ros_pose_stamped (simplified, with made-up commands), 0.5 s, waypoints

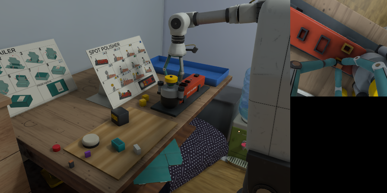R 512 -496 846, 0 0 -100, 0 100 0, 14, tips 0 -13 199, 12 8 200, -12 6 199. Base. Camera -3 468 1297, 53 -73 -44, -81 -59 0
pose: {position: {x: 0.5117, y: -0.4959, z: 0.8457}, orientation: {x: -0.002, y: -1.000, z: 0.001, w: 0.001}}
gripper: {position: 0.0140}
thumb: {thumb_x: 0.0000, thumb_y: -0.0132, thumb_z: 0.1987}
index: {index_x: 0.0118, index_y: 0.0075, index_z: 0.1999}
middle: {middle_x: -0.0115, middle_y: 0.0060, middle_z: 0.1989}
base: {forward: 0.0000, left: 0.0000, turn_left: 0.000}

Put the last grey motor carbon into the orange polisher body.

pose: {position: {x: 0.5119, y: -0.4933, z: 0.8854}, orientation: {x: -0.002, y: -1.000, z: 0.001, w: 0.001}}
gripper: {position: 0.0216}
thumb: {thumb_x: 0.0000, thumb_y: -0.0157, thumb_z: 0.1987}
index: {index_x: 0.0146, index_y: 0.0088, index_z: 0.1999}
middle: {middle_x: -0.0153, middle_y: 0.0087, middle_z: 0.1993}
base: {forward: -0.0001, left: -0.0001, turn_left: 0.000}
